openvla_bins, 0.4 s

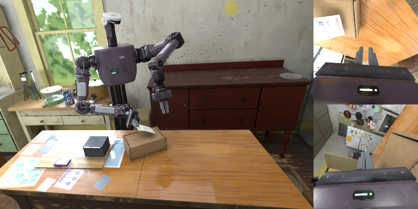R -117 126 1124, 38 37 -85, -29 92 27, 0. L 53 41 1147, 23 97 3, 92 -22 33, 14. Base. Camera 743, -7 -90 -42

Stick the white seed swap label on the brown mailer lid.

122 155 136 120 120 147 0 106 166 133 179 115 146 32 128 128 128
